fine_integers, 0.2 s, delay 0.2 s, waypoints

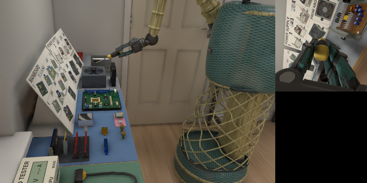R 748 -148 169, 91 9 -41, -41 -2 -91, 28. Base. Camera 807 1334 638, -12 -88 -45, -99 10 7
74815,-14844,16852,-15590,14331,-9112,2850,0,0,0

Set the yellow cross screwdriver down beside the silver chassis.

73916,-13752,7852,-13744,12740,-10751,118,1,3,2
